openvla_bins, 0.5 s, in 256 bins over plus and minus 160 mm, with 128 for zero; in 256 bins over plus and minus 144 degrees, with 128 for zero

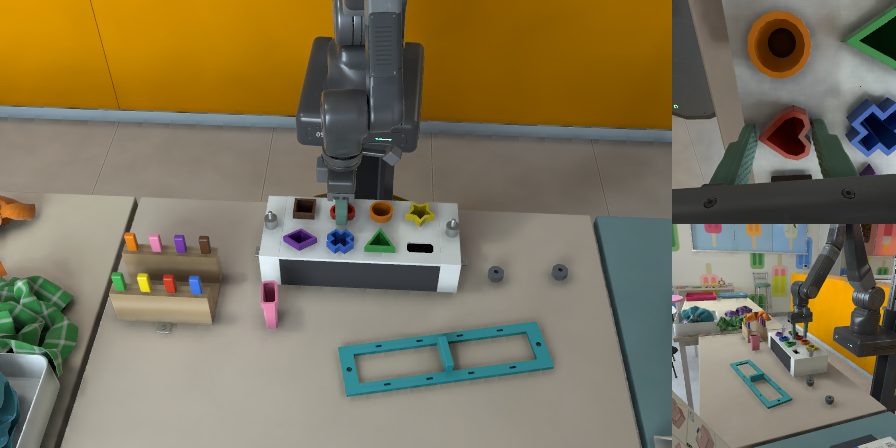R 12 -31 1425, 0 66 75, -6 75 -66, 48. Base. Camera 1125, 0 -67 -74

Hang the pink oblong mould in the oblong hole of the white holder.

122 116 101 128 128 128 112 128 128 128
